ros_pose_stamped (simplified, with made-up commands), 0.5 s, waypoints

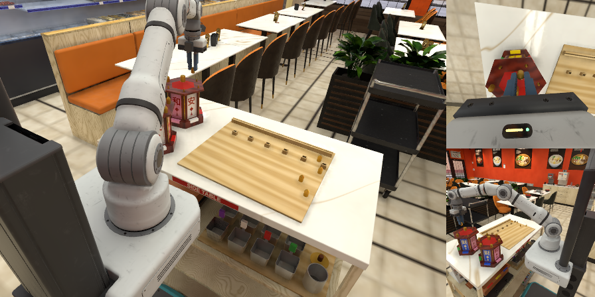R 711 281 1128, 1 -1 -100, 17 -99 1, 15. Base. Camera -255 -366 1528, 73 36 -58, 48 -88 6
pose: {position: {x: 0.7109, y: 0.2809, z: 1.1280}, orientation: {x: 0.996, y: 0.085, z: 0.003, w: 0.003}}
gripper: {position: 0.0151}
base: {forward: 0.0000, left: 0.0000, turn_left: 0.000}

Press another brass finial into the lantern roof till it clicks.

pose: {position: {x: 0.7067, y: 0.3368, z: 1.1255}, orientation: {x: 0.996, y: 0.085, z: 0.003, w: 0.002}}
gripper: {position: 0.0072}
base: {forward: -0.0001, left: 0.0000, turn_left: 0.000}
